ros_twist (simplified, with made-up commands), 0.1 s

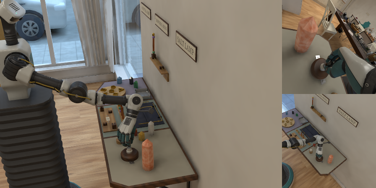R 536 -417 84, 0 0 -100, -66 -75 0, 13, tips 16 35 123, 22 61 124, 4 64 125, -12 60 122, -28 62 109. Base. Camera 347 -1784 1049, 17 88 -44, 98 -21 -4

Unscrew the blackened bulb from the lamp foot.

twist: {linear: {x: -0.003, y: 0.008, z: -0.002}, angular: {x: 0.01, y: 0.00, z: 0.77}}
gripper: {position: 0.000}
thumb: {thumb_x: 0.000, thumb_y: 0.000, thumb_z: 0.000}
index: {index_x: -0.005, index_y: -0.015, index_z: -0.003}
middle: {middle_x: 0.007, middle_y: -0.014, middle_z: -0.002}
ring: {ring_x: 0.000, ring_y: -0.010, ring_z: 0.000}
little: {little_x: 0.000, little_y: 0.000, little_z: 0.000}
cmd_vel: {linear: {x: 0.000, y: 0.000}, angular: {z: 0.00}}
